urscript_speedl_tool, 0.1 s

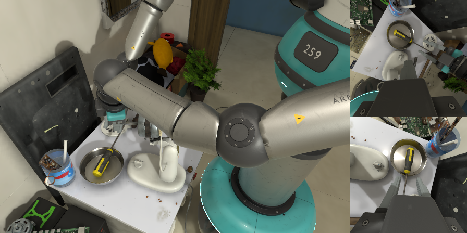R -178 610 560, -23 90 -36, -96 -16 22, 39. L -135 485 449, -13 94 31, -26 -34 90, 0. Camera 752, 4 70 72, 100 -6 0

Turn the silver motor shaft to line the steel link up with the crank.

speedl(in_tool([0.000, 0.000, 0.000, 0.00, 0.00, 0.00]), a=5) # right
rq_move(131) # right
speedl(in_tool([0.000, 0.000, 0.000, 0.00, 0.00, 0.00]), a=5) # left
rq_move(255) # left
